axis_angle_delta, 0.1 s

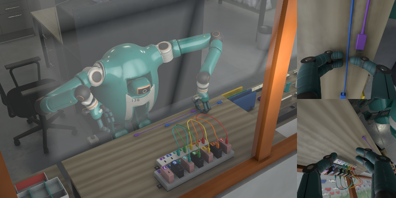R 367 -321 200, 10 42 -90, -75 63 21, 46, tips 0 -32 146, 12 31 146, -12 31 147. L 330 304 -2, 0 0 -100, -100 -4 0, 14, tips 0 16 129, 12 -15 130, -12 -15 130. Base. Camera 1617 -840 1233, -71 43 -55, 54 84 -4

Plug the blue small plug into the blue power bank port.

right position: 0.1 0.0 0.0; gripper: 4.6; thumb: 0.0 -0.1 0.0; index: 0.0 -0.1 0.0; middle: 0.0 0.0 0.0
left position: 0.0 0.0 -0.5; gripper: 0.6; thumb: 0.0 -0.4 0.1; index: 0.0 0.4 0.1; middle: 0.0 0.4 0.1
base: 0.0 0.0 0.0
